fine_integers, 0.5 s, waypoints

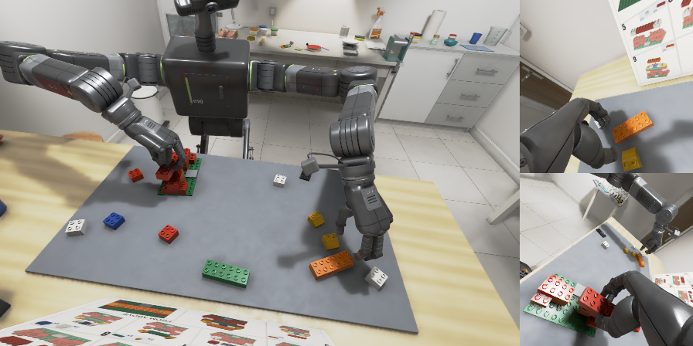R 474 -50 99, 0 0 -100, 11 99 0, 27, tips 16 25 124, 24 68 126, 6 68 125, -10 43 56, -22 42 51. L 683 385 80, -1 -1 -100, -91 -41 1, 44, tips 15 -17 124, 23 -76 125, 6 -76 125, -10 -40 66, -21 -39 60. Base. Camera 965 172 525, -74 3 -68, -1 100 5
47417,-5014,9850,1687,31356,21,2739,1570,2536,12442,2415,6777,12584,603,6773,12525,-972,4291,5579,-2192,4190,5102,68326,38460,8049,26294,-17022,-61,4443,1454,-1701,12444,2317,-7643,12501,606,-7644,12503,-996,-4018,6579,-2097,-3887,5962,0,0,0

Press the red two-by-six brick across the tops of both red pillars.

43196,-4136,8635,-309,31365,-29,1208,1576,3705,12132,2372,6332,12483,620,6231,12314,-982,4314,5562,-2136,4116,5123,72953,44862,5537,28596,-12979,32,4420,1468,-1644,12395,2314,-7714,12509,604,-7649,12500,-1000,-4014,6581,-2061,-3893,5974,4,0,2
